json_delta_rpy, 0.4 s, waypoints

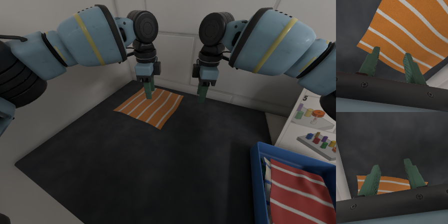R 608 -80 104, 0 1 -100, -100 2 0, 46. L 610 115 107, 0 -1 -100, 100 0 0, 46. Base. Head 6 43. Camera 230 8 361, 73 7 -68, 10 -100 0

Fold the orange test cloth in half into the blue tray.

{"right": {"position": {"x": 23.9, "y": 108.2, "z": -41.0}, "rotation": {"roll": -0.1, "pitch": 0.4, "yaw": -20.9}}, "left": {"position": {"x": 88.2, "y": 98.2, "z": -39.9}, "rotation": {"roll": 0.3, "pitch": -0.4, "yaw": -20.4}}, "head": {"pan": 0.0, "tilt": 0.1}}
